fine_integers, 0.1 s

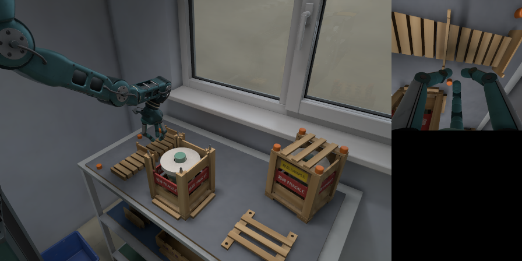R 504 213 128, 8 0 -100, 99 -8 8, 21, tips 0 -19 153, 16 9 153, -16 9 152. Base. Camera 92 -703 775, 48 70 -53, 81 -58 -4
50404,21272,12827,22647,20931,921,2094,0,-1937,15298,1619,935,15251,-1581,913,15217,0,0,0

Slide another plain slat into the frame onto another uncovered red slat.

47698,23422,11213,26260,16721,431,2127,0,-1928,15294,1605,896,15197,-1597,949,15230,5,0,-2
